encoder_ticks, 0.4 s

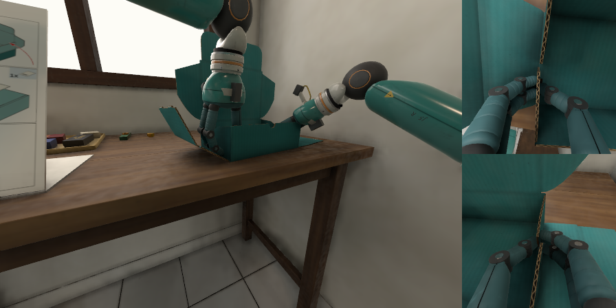R joints 38 50 14 116 -124 66 -92, 604 -320 35, 78 33 -54, 40 -92 2, 0, tips 0 -8 145, 12 8 146, -12 5 145. L joints 132 22 -87 79 -86 83 13, 503 -112 25, 15 5 -99, 31 -95 0, 0, tips 0 5 144, 12 -9 146, -12 -9 146. Torso joints 336. Base. Head -18 16. Camera 176 -28 104, 91 -30 -27, -31 -95 0
2481,2620,2213,3362,637,2797,1001,0,0,-8,145,12,8,146,-12,5,145,3545,2297,1055,2947,1070,2991,2195,0,0,5,144,12,-9,146,-12,-9,146,336,0,0,2048,1842,2230

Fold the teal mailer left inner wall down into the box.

2463,2605,2224,3378,629,2756,981,0,0,12,133,12,-8,139,-12,-8,139,3544,2297,1054,2950,1068,2989,2198,1,0,-11,135,12,4,140,-12,9,138,336,0,0,2048,1842,2230
